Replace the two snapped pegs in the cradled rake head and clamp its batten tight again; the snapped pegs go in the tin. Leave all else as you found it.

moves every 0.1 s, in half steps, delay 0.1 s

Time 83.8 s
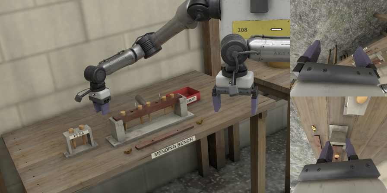C522 R428666625501600500431500572038e491610679 L549614489500600500410500544094e631575484

R398516490500528502500
R406522489500528502500
R428524492500524502500
R455524494500516502500
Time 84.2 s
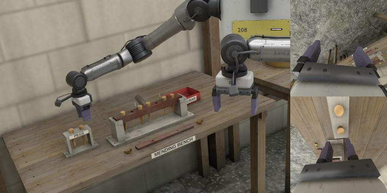C522 R407669623500600500447500585038e479609663 L549614489500600500410500544094e631575484

R482518499500508502500
R496508499
R500502500
hold
R500504500
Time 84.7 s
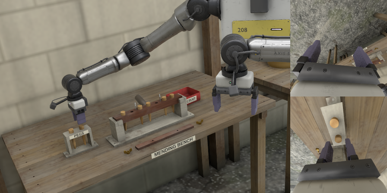C522 R403672623500600500452500588038e476610656 L549614489500600500410500544094e631575484

R502516500
R502530498
R500538498
R500536500500500500463
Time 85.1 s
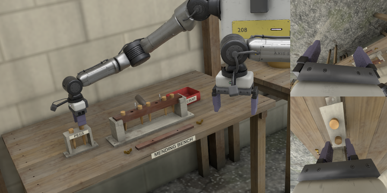C522 R404675622500600500452500587038e477611655 L549614489500600500410500544094e631575484

R500524500
R500512500
R498504500
hold
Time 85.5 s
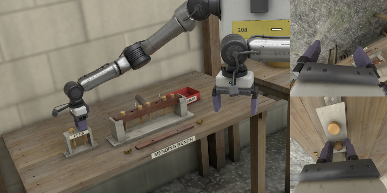C522 R404681622500600500451500587038e477613652 L549614489500600500410500544094e631575484

hold
hold
hold
hold
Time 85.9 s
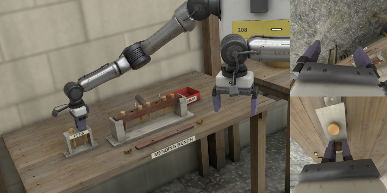C522 R403681622500600500451500587021e477613652 L549614489500600500410500544094e631575484

R500474500
R500446500
R498426500
R500422500500500498500
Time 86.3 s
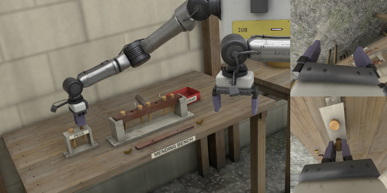C522 R403674622499600500452499587021e477611655 L549614489500600500410500544094e631575484

R502418500
R507416503
R528418512
R552424523
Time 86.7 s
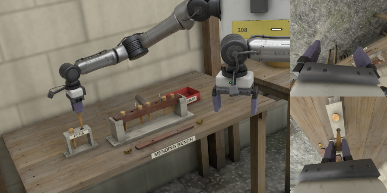C522 R404656623500600500451500587021e476605661 L549614489500600500410500544094e631575484

R577444531
R592464537
R599480542
R600488546
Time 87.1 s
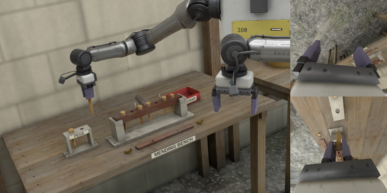C522 R421645629499600500451500587021e485605675 L549614489500600500410500544094e631575484

R599492544e577506570
R601494544e577498570
R601494544e583502561
R603494544
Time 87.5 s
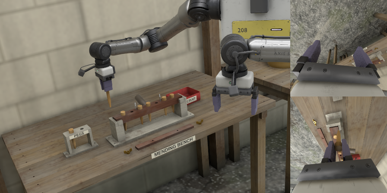C522 R441643638499600500451499587021e500607689 L549614489500600500410500544094e631575484

R603494542
R601494542
R601492542
R601494542
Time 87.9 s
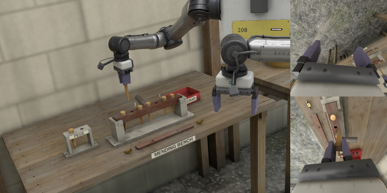C522 R462641647499600500451499587021e520609699 L549614489500600500410500544094e631575484

R601498542e614510522
R599506542e621508515
R593526539
R580544535
